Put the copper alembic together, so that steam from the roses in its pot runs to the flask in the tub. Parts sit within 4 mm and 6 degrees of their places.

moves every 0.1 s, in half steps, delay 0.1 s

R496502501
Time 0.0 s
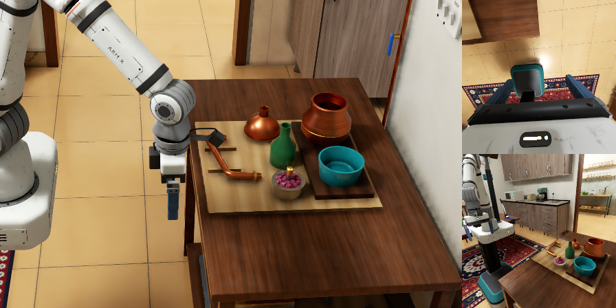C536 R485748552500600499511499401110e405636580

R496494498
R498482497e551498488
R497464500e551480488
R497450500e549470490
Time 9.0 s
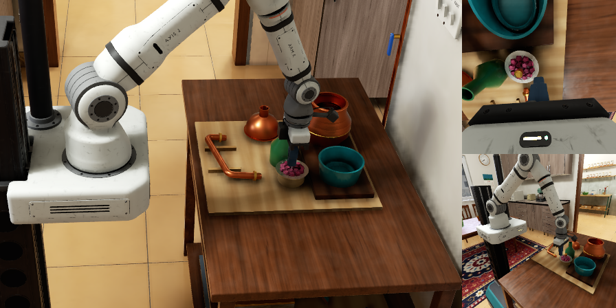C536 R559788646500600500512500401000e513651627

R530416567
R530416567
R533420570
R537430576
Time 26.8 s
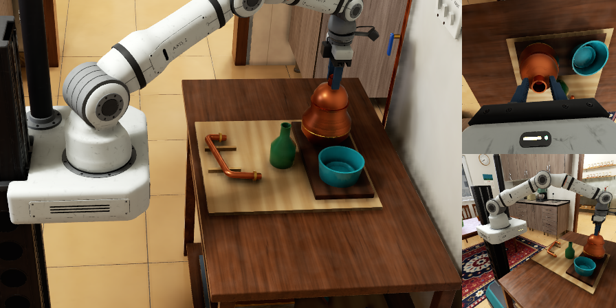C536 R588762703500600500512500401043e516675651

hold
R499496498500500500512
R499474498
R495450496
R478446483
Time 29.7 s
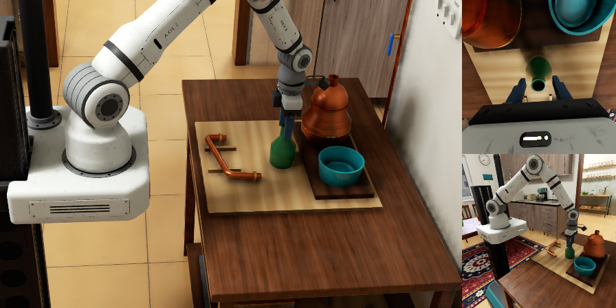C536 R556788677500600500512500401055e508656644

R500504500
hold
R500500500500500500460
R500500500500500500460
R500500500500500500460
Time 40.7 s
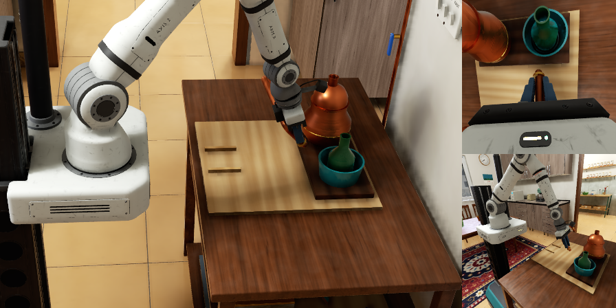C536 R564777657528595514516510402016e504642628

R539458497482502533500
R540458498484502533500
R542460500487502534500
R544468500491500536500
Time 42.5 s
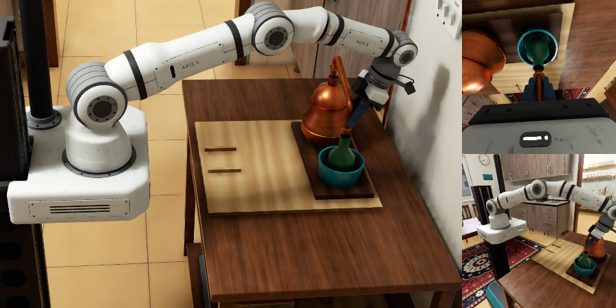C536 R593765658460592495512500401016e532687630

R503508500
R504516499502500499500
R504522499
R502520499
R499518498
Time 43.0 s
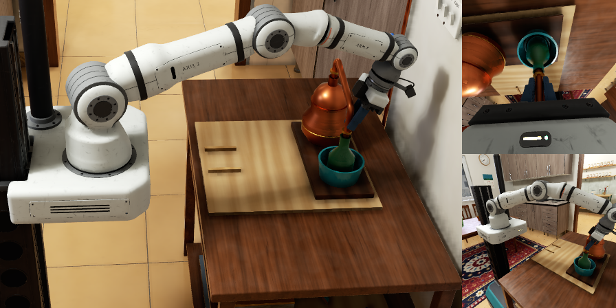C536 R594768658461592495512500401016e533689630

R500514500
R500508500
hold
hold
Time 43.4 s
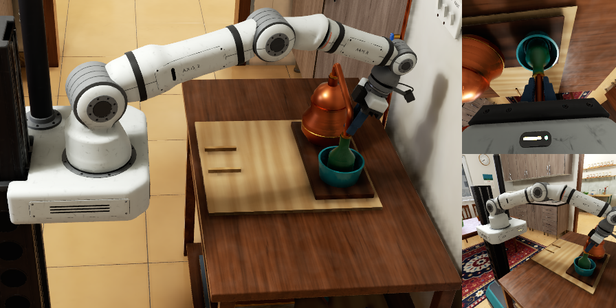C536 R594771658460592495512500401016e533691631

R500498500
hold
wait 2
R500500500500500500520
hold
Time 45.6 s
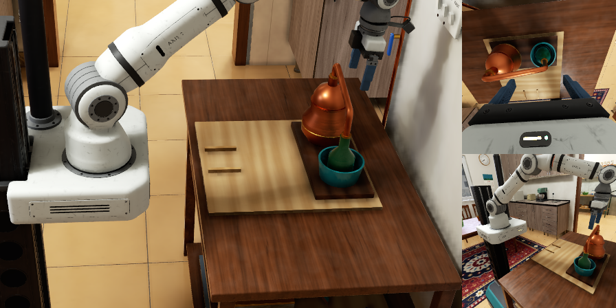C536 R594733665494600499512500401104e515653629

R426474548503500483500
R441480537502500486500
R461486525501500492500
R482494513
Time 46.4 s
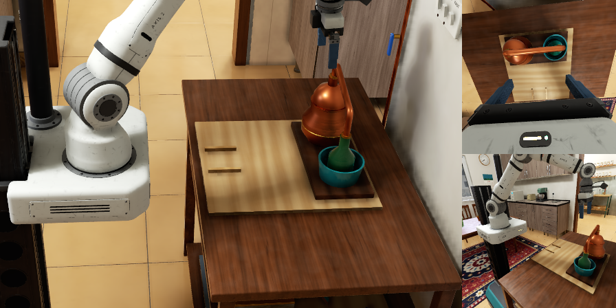C536 R576727677508600501512500401110e497637631

hold
hold
hold
hold
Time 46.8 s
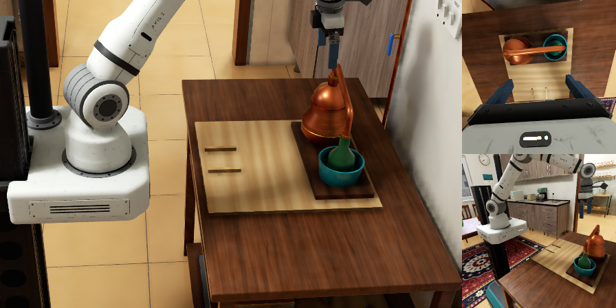C536 R576727677508600501512500401110e497638631

hold
hold
hold
hold
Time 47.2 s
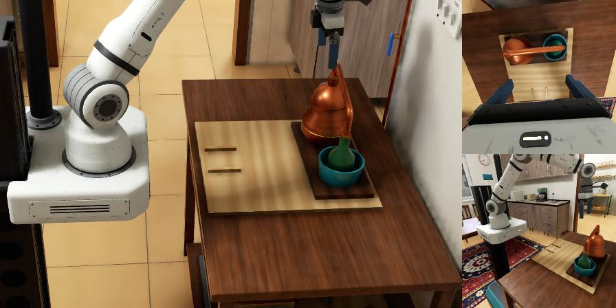C536 R576727677508600501512500401110e497638631

done
